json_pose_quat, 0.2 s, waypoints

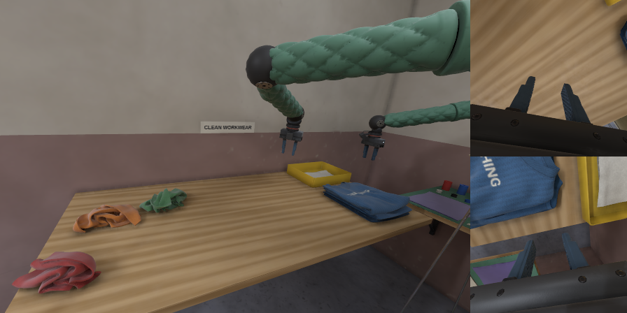R 707 -329 223, 0 0 -100, 100 0 0, 44. L 805 205 254, 6 0 -100, -77 -63 -4, 44. Base. Camera -75 928 531, 87 -40 -28, -40 -91 7
{"right": {"position": [0.707, -0.329, 0.223], "rotation": [0.001, -0.708, -0.706, 0.000], "gripper": 0.044}, "left": {"position": [0.805, 0.205, 0.254], "rotation": [0.012, -0.903, 0.429, -0.025], "gripper": 0.044}, "base": [0.000, 0.000, 0.000]}

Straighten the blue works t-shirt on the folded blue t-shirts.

{"right": {"position": [0.640, -0.329, 0.223], "rotation": [0.001, -0.708, -0.706, 0.001]}, "left": {"position": [0.770, 0.329, 0.254], "rotation": [0.008, -0.960, 0.279, -0.015]}}
